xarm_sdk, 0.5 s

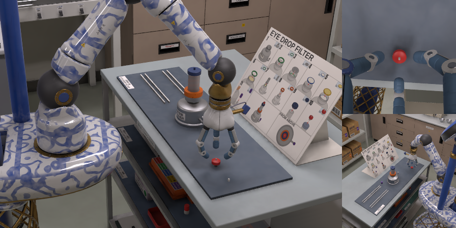R 491 -75 60, 1 1 -100, -21 -98 -1, 50, tips 0 -33 146, 28 16 147, -28 16 146. Base. Camera 103 -1398 949, 16 86 -49, 98 -17 2
arm.set_servo_cartesian([491.3, -75.0, 59.7, -179.6, -0.3, -12.0])
arm.set_gripper_position(298)
arm.move_thumb(0.0, -33.3, 146.4)
arm.move_index(28.4, 16.5, 146.5)
arm.move_middle(-28.2, 16.3, 146.3)
base.move(0.0, 0.0, 0.0)

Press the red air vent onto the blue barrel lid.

arm.set_servo_cartesian([492.7, -74.9, 31.4, -180.3, -0.5, -12.0])
arm.set_gripper_position(299)
arm.move_thumb(0.0, -32.7, 147.0)
arm.move_index(27.8, 16.1, 146.4)
arm.move_middle(-28.6, 16.4, 146.4)
base.move(0.0, -0.1, 0.0)
